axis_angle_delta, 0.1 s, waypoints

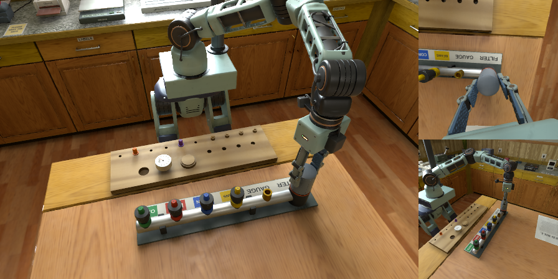R 596 188 121, -1 0 -100, -31 95 0, 52. Base. Camera 976 -139 694, -69 15 -71, 23 97 -2

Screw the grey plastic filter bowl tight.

position: 0.1 0.1 0.0; rotation: 0.00 -0.01 -1.00 7.8; gripper: 4.2
base: 0.0 0.0 0.0
